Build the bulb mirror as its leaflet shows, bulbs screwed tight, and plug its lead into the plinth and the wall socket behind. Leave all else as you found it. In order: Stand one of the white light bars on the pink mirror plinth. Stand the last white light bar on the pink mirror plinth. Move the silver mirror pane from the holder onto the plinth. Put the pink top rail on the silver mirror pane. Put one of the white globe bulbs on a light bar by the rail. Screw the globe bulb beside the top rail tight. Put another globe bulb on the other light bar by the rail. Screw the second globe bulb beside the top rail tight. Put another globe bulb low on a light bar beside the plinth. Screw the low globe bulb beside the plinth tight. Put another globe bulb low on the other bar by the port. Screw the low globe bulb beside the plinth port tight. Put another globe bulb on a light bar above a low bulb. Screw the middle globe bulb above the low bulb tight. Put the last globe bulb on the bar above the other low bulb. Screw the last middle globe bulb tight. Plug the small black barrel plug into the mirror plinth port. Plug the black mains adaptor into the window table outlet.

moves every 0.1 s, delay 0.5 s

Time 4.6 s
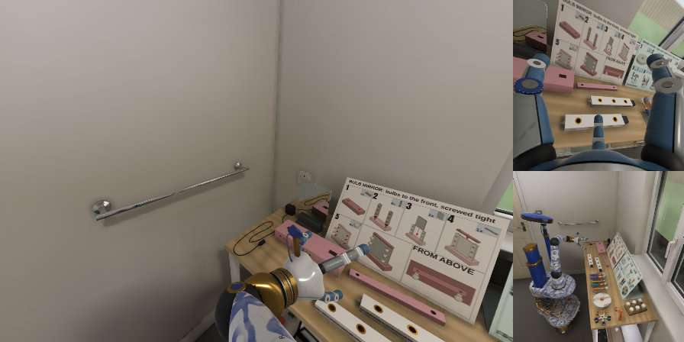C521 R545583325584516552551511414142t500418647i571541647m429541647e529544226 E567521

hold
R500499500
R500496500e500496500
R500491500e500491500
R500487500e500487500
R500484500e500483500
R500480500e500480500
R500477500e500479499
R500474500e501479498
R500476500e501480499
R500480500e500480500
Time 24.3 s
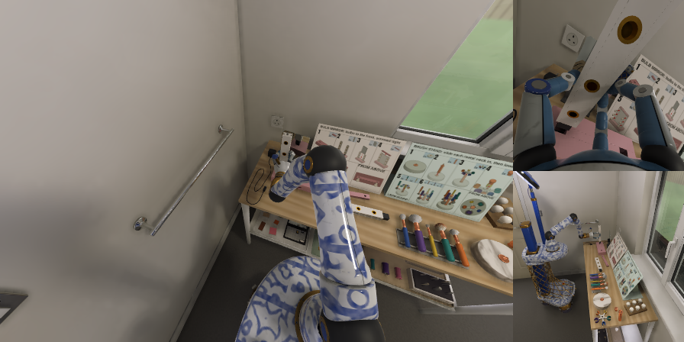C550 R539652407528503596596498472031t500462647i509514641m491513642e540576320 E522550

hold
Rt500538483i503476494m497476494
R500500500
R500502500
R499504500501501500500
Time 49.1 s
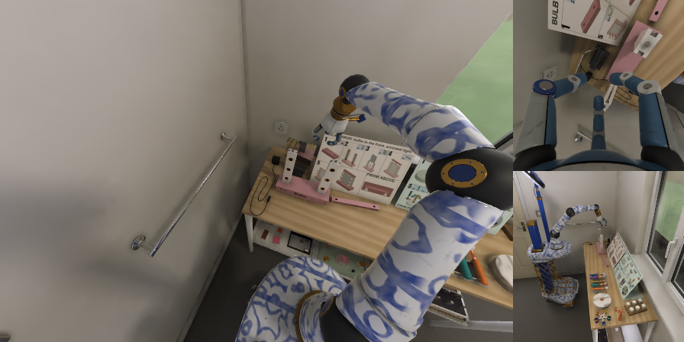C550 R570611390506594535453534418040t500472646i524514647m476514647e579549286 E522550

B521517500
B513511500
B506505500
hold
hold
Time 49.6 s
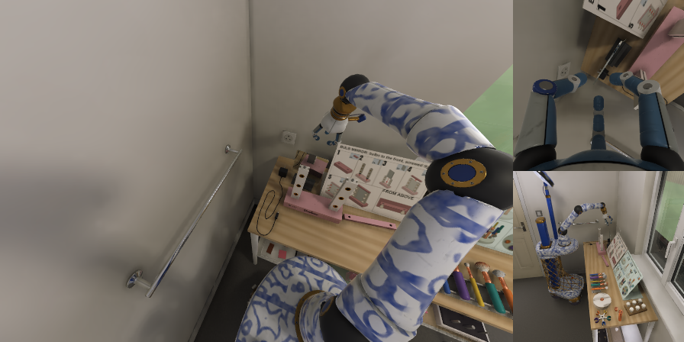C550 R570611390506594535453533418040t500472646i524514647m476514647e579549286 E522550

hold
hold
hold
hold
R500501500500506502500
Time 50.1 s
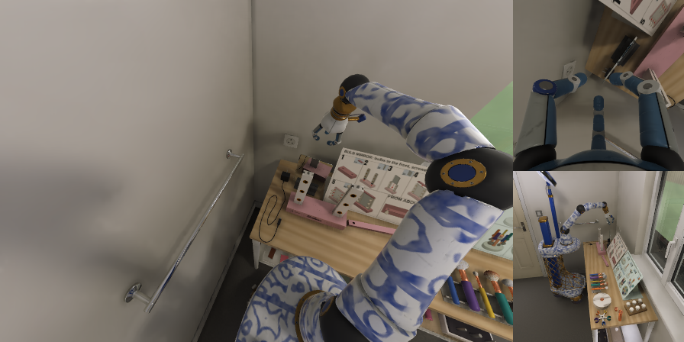C550 R570611390507594535453534418040t500472646i524514647m476514647e578549288 E522550

R500502500500514505500
R500504500499520508500
R501505500499524509500
R500506501500528510500
R500507500500531510500
R500509500500532511500
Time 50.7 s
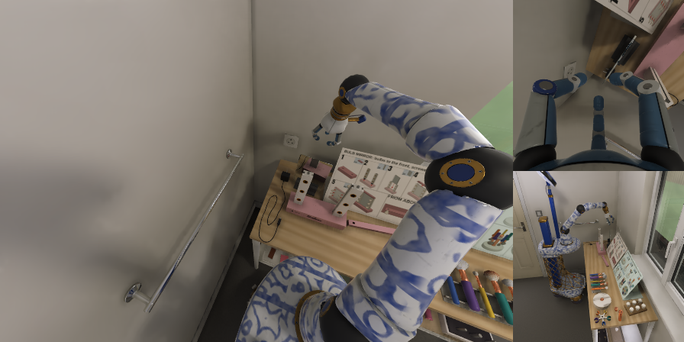C550 R570611390507594534447532422040t500472646i524514647m476514647e578549288 E522550

R501509500500532511500
R501510500499532510500
R501510500499532510500
R501510500499533510500
R501510500499532509500
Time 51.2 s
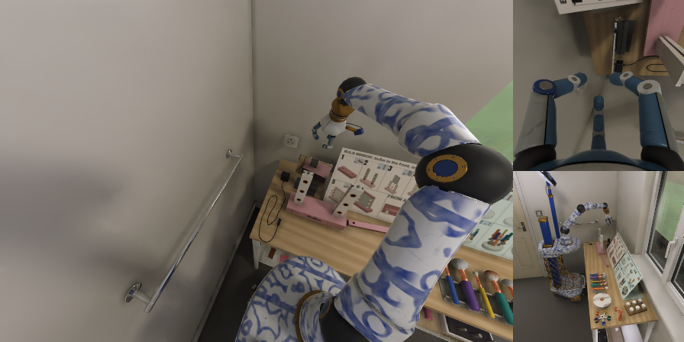C550 R570615390506595531411519459040t500472646i524514647m476514647e575549290 E522550

R500511501500533509500
R500511501500533509500
R501510500499533509500
R501510500499532508500
R500511500499533508500
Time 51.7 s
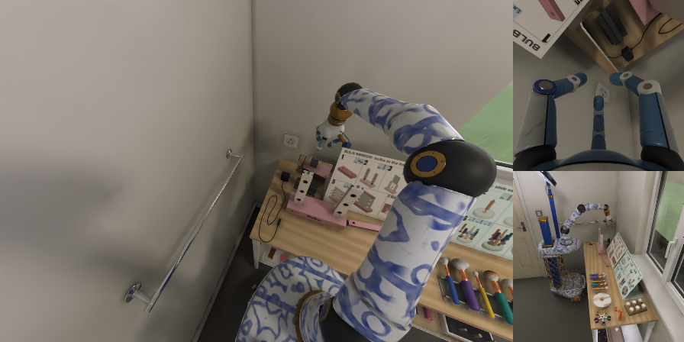C550 R571620390505596526402500520040t500472646i524514647m476514647e572550293 E522550

R501511500499533508500e499505506
R501510500498533507500
R501509500498533507500
R500509501497532507500
R501508500496532506500
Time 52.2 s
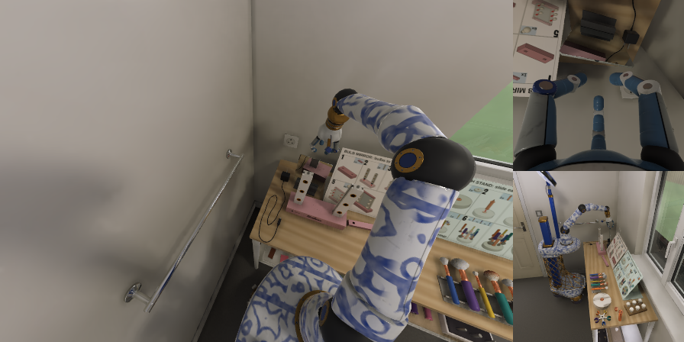C550 R571627390504597522435486574040t500472646i524514647m476514647e569551296 E522550

R501507500496530505500
R500506500496527504500
R500505501496524503500
R500504501496520503500
R501503500497516502500
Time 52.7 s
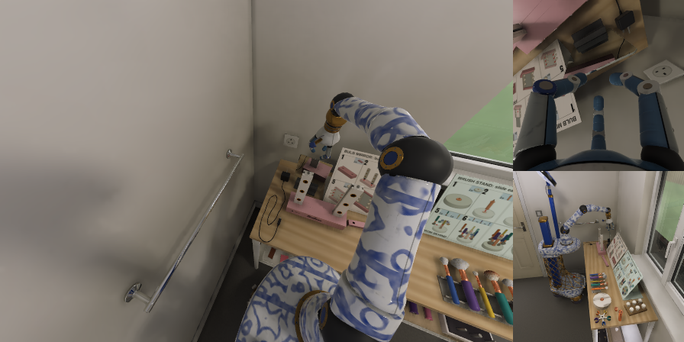C550 R571632390503599515494485599040t500472646i524514647m476514647e567554301 E522550

R500502500498512501500
R500501500499506501500
hold
R501500499500500500500
hold
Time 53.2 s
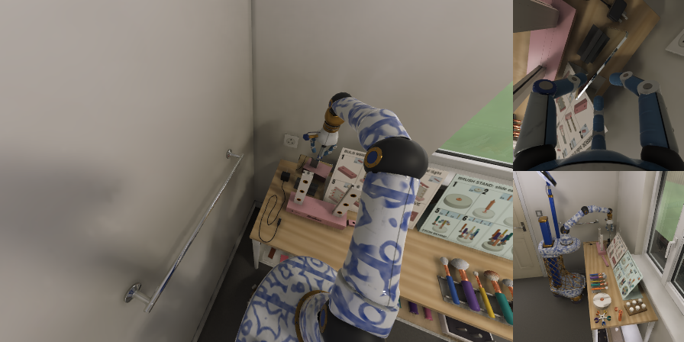C550 R571635390501600507537493592040t500472646i524514647m476514647e564559306 E522550

R499501500
R498507500500501500500
R496514500
R497517500
R499518499
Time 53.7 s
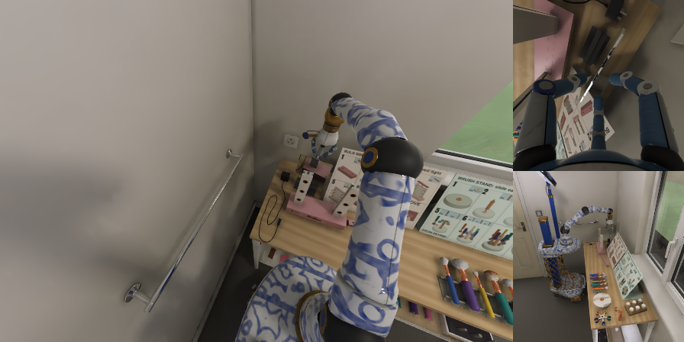C550 R571636390501600505548495588040t500472646i524514647m476514647e564560307 E522550

R500515499
R500511500
R500505500
hold
hold
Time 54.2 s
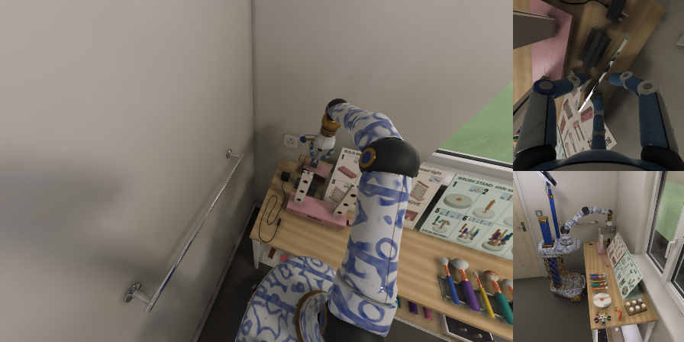C550 R570642390501600505549495587040t500472646i524514647m476514647e564561308 E522550

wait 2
Rt500505500i496498500m504497500
hold
Rt500505500i496498500m504497500
Rt500505500i496497500m504498500
Rt500505500i496497500m504498500
Rt500505500i496497500m504498500
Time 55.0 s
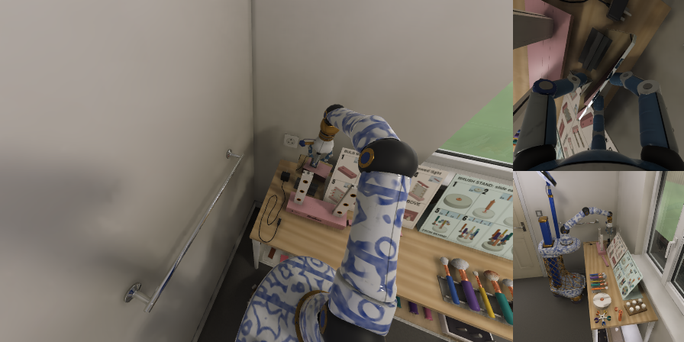C550 R570646390501600505549495587040t500472646i524514647m476514647e564562309 E522550

Rt500505500i495498500m504497500
Rt500505500i495498500m504497500
Rt500505500i495498500m504497500
Rt500505500i495497500m505498500
Rt500505500i495497500m505498500
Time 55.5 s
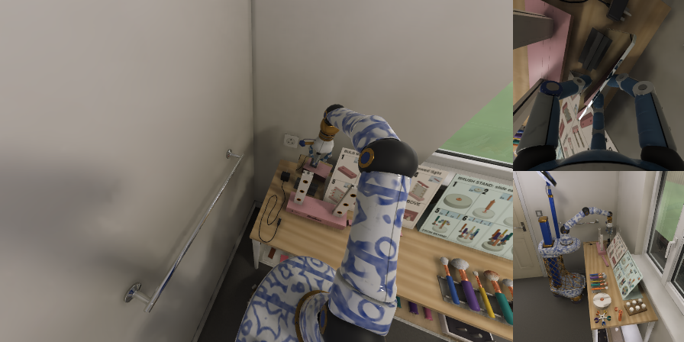C550 R570646390501600505549495587025t500480646i518510647m482511647e564562309 E522550

Rt500505500i495497500m505497500
Rt500499500i499499500m505497500
Ri500499499m506496499
Rt500503499i497497499m503498499
Rt500517491i481488487m518489487
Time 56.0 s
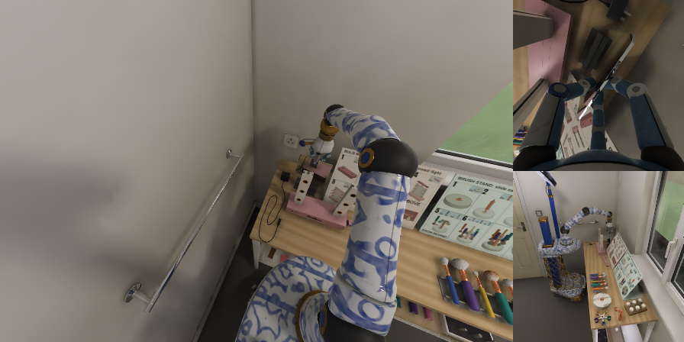C550 R570646390501600505549495587011t500488647i511507647m488507647e564562309 E522550

Rt500530481i467481471m531481470
R500500500t500536472i461477456m538476456
Ri462477458
Ri463477458m536477458
R500495500
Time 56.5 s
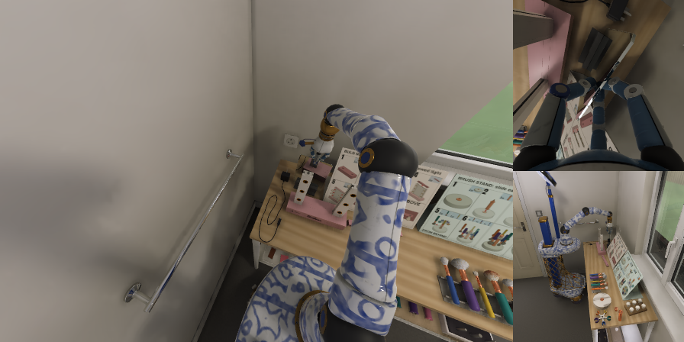C550 R570646390501600505549495587005t500488647i509505647m493505648e564562309 E522550

R500488500
R500480500
R500473499
R500471499
R500473500
R499481500
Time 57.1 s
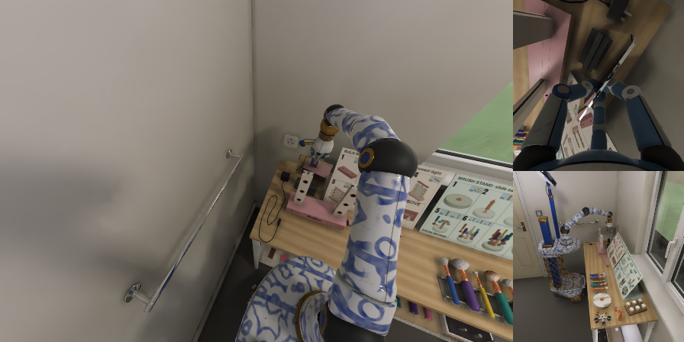C550 R570646390501600505549495587000t500491646i505505646m495505646e564562309 E522550

R499492500
hold
hold
R500486495
R500473490
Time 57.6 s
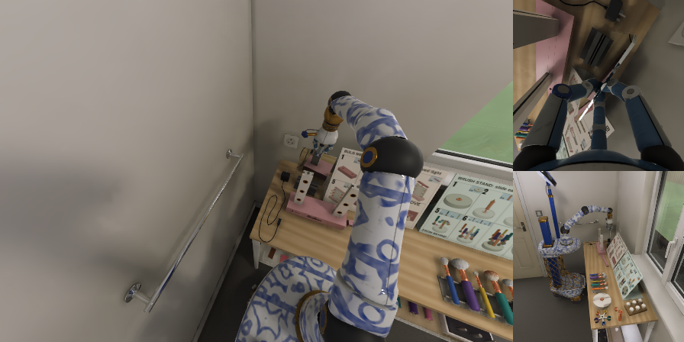C550 R570633390501600505549495587000t500491646i505505646m496505646e563559307 E522550

R499462485500499499500
R499455481
R499451479500499500500
R499449479
R499447478499499501500
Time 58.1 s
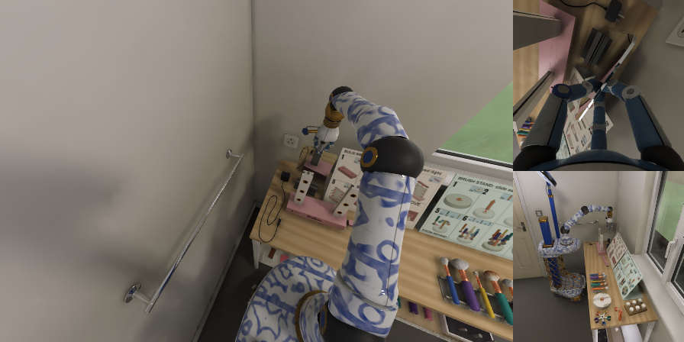C550 R570630390501600505549495587000t500491646i505505646m496505646e562558305 E522550

R500447477
R501449476499498500500
R501449475499498500500
R503453473499498500500
R506459471499497500500
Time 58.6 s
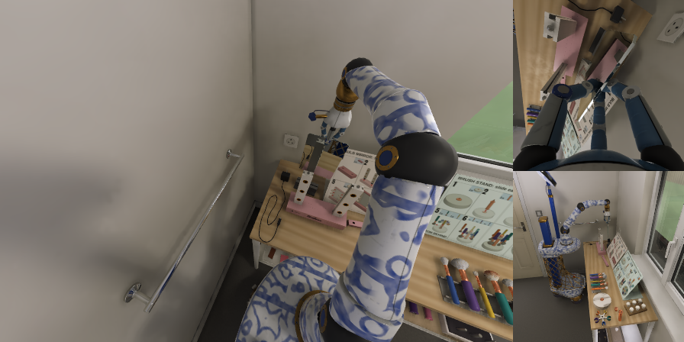C550 R569605380501600506547494588000t500491646i505505646m496505646e560548295 E522550

R509476469499496501500
R512493470499495501500
R511504474499496500500
R507508480499497500500
R503505489499498500500
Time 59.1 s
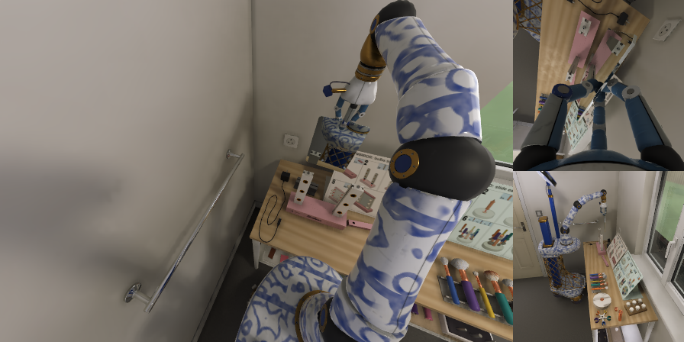C550 R570578366501600506544495589000t500492646i505505646m496505646e559542287 E522550

R501501496
hold
hold
hold
hold
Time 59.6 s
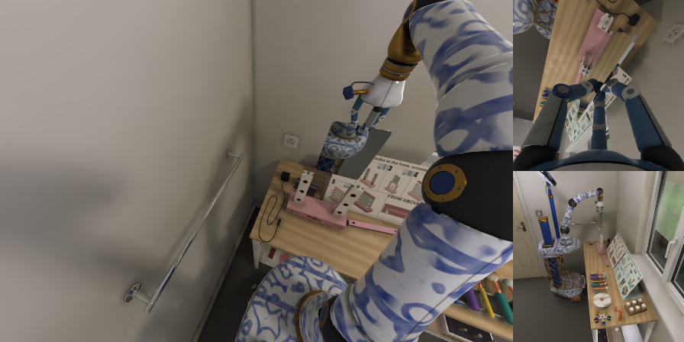C550 R574574353500600505538495592000t500492646i505505646m496505645e557535273 E522550

R500500500
R499502501
R498503501499500501500
R497503501
R498504501
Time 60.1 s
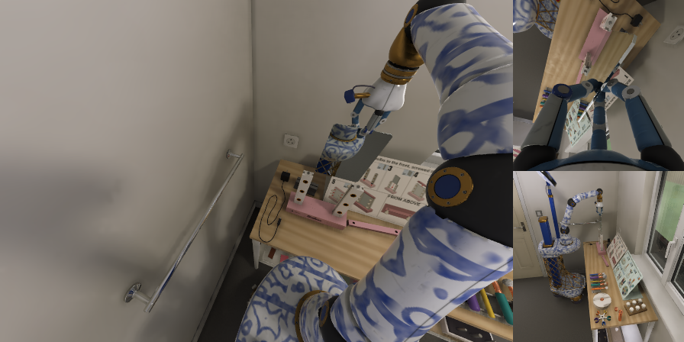C550 R575575351500600504537496593000t500492646i505505646m496505645e557535272 E522550

R499504500
R499504499
R500504500
R500504500
R500504499
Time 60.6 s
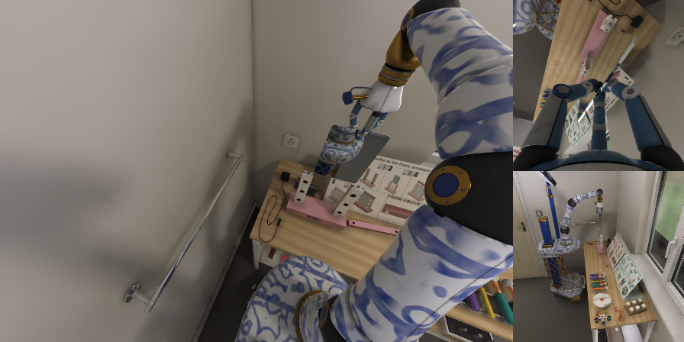C550 R574576351499600503537497593000t500492646i505505646m496505645e557535273 E522550

R500504499
R500504499
R500504500
R500504500
R500503500
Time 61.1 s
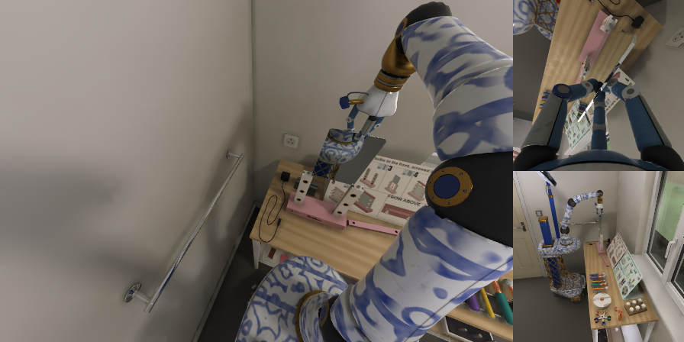C550 R574580351499600503537497593000t500492646i505505646m496505645e557535272 E522550

hold
hold
R500507499
R500517499
R500526499
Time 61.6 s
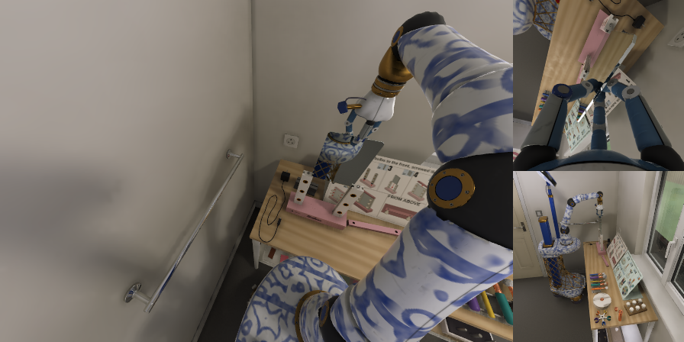C550 R574582351499600503537497593000t500492646i505505646m496505645e557534271 E522550

R499533500
R499537500
R500537499e505500499
R500537499
R500538499
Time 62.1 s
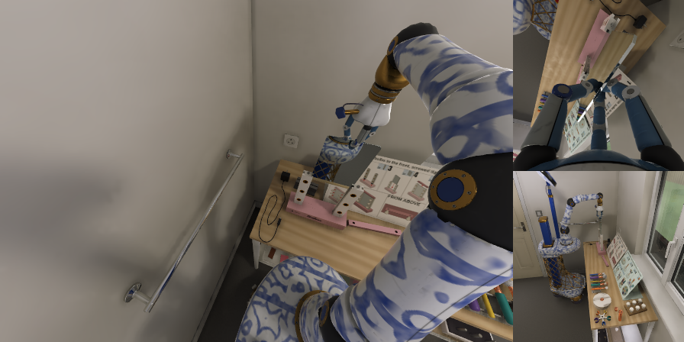C550 R574587351499600503537498593000t500492646i505505646m496505645e557534271 E522550

R499537499501500500500
R500536499
R500533499
R500529500
R499522499
